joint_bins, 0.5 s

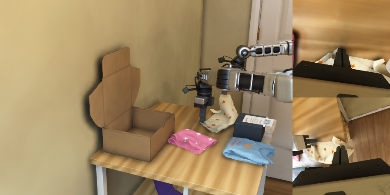R joints 88 46 -95 85 -86 63 21, 554 -201 100, 23 28 -93, 30 -93 -21, 2. L joints 82 -9 -104 35 96 -77 55, 553 -19 14, 0 1 -100, 19 -98 -1, 2. Torso joints 361. Base. Camera -257 1237 652, 64 -69 -34, -74 -68 0

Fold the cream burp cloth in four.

128 128 128 128 128 127 129 0 128 126 129 125 128 127 127 4 128 128 128 128
